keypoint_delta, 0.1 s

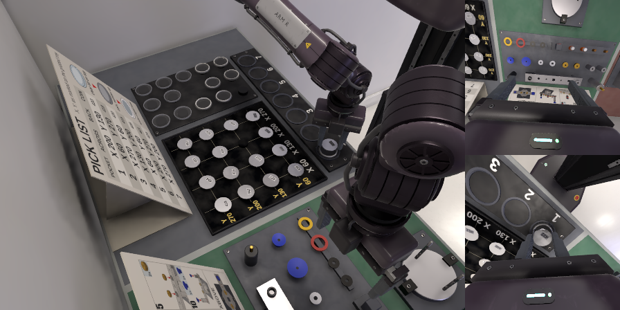R 234 696 585, 0 100 0, 96 0 -30, 39. L 161 506 210, 0 100 0, 47 0 -88, 110. Base. Camera 742, -2 79 62, 100 2 0

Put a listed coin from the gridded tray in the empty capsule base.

R500504499506501499495501503 L500500500501500499500500499 B500500500
